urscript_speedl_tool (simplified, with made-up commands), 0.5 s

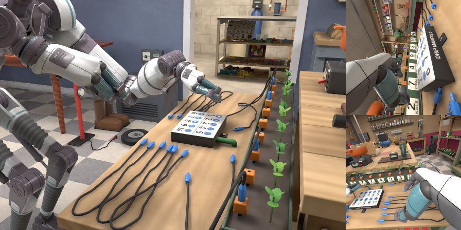R -145 215 664, 39 77 51, 81 -1 -59, 50, tips 22 10 154, 21 106 154, 9 55 93. L 158 321 941, 82 52 -25, 6 36 93, 15, tips 24 -33 133, 26 -83 135, 9 -54 93. Base. Camera 409, 0 37 93, 100 0 0

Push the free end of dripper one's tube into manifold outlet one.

right: speedl(in_tool([0.000, 0.000, 0.000, 0.00, 0.00, 0.00]), a=5)
right: rq_move(147)
right: set_thumb([0.000, 0.000, 0.000])
right: set_index([0.000, 0.000, 0.000])
right: set_middle([0.000, 0.000, 0.000])
left: speedl(in_tool([-0.008, 0.016, -0.017, -0.19, 0.31, -0.61]), a=5)
left: rq_move(222)
left: set_thumb([0.000, 0.000, 0.000])
left: set_index([0.000, 0.000, 0.000])
left: set_middle([0.000, 0.000, 0.000])
set_base([0.000, 0.000, 0.000])
